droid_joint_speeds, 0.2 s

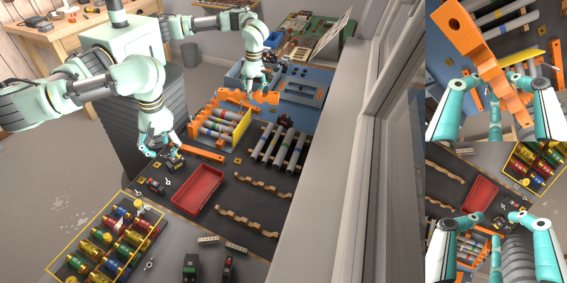R joints 119 59 -104 106 -113 118 6, 449 -337 1011, 0 0 -100, -100 0 0, 50, tips 0 -33 147, 28 16 147, -29 17 147. L joints 97 28 -87 90 -123 115 -57, 544 124 953, 4 -3 -100, 16 -99 4, 30, tips 0 28 147, 17 -12 145, -16 -12 145. Torso joints 290. Base. Camera 812 -667 1492, -36 61 -70, 88 48 -4

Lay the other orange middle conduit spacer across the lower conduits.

[0.00, 0.00, 0.00, 0.00, 0.00, 0.00, 0.00, 0.65, 0.000, 0.000, 0.000, 0.000, 0.000, 0.000, 0.000, 0.000, 0.000, 0.09, -0.06, -0.12, 0.12, 0.16, -0.11, -0.92, 0.90, 0.000, 0.000, 0.000, 0.000, 0.000, 0.000, 0.000, 0.000, 0.000, 0.000, 0.000, 0.000, 0.00]
